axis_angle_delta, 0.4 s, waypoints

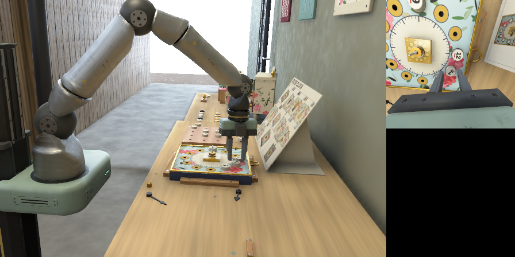R 570 121 62, 1 -4 -100, 98 20 0, 33. Base. Camera 519 -937 453, -8 96 -28, 100 9 3

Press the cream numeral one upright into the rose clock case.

position: 0.0 0.0 -0.2; rotation: 0.98 0.18 -0.02 2.3
base: 0.0 0.0 0.0
